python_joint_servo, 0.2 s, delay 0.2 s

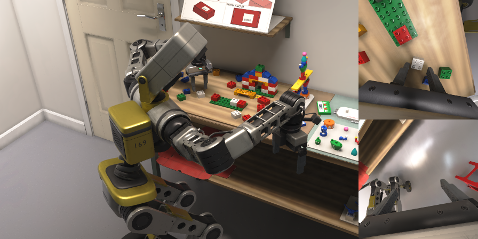R joints 25 118 -10 108 120 -98 12, 292 -447 159, 0 0 -100, 0 -100 0, 110. L joints 97 67 -83 120 -80 101 -46, 365 275 56, 0 0 -100, -99 16 0, 46. Torso joints 215. Base. Camera -455 -1324 1074, 34 76 -55, 89 -45 -8
right.servo_j([0.442, 2.058, -0.180, 1.890, 2.087, -1.702, 0.201])
right.gripper.move(0.110)
left.servo_j([1.696, 1.175, -1.441, 2.088, -1.403, 1.764, -0.797])
left.gripper.move(0.046)
torso.move(0.215)
base.move(0.000, 0.000, 0.000)

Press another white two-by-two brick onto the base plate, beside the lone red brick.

left.servo_j([1.693, 1.162, -1.440, 2.079, -1.406, 1.762, -0.816])
